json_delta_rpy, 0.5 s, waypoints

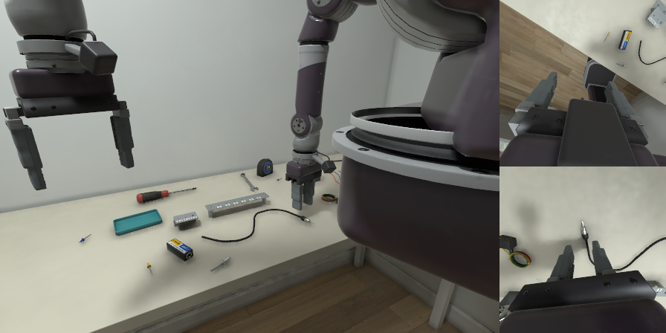R 380 -182 850, -1 0 -100, 12 99 0, 36. L 427 301 1072, 0 0 -100, 0 -100 0, 94. Base. Camera 46 375 1180, 66 -68 -33, -72 -69 -2

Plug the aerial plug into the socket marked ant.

{"right": {"position": {"x": 1.5, "y": 7.5, "z": -37.2}, "rotation": {"roll": 0.1, "pitch": -0.2, "yaw": 1.3}}, "left": {"position": {"x": -0.1, "y": -0.2, "z": 0.0}, "rotation": {"roll": 0.0, "pitch": 0.1, "yaw": 0.0}}, "base": {"forward": 0.2, "left": 0.0, "turn_left": 0.0}}
